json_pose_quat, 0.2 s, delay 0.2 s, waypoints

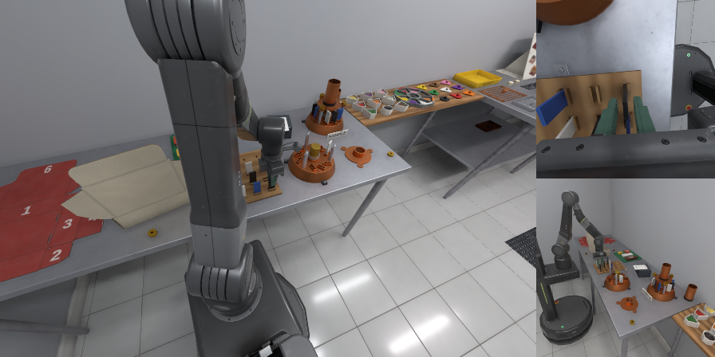R 325 -255 68, 0 -1 -100, -99 10 0, 22. Base. Head -26 49. Camera -100 -35 636, 59 -28 -76, -43 -90 0
{"arm": {"position": [0.325, -0.255, 0.068], "rotation": [0.002, 0.669, -0.743, 0.002], "gripper": 0.022}, "base": [0.000, 0.000, 0.000], "head": [-0.450, 0.863]}

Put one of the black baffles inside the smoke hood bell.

{"arm": {"rotation": [0.000, 0.670, -0.742, 0.002], "gripper": 0.004}}
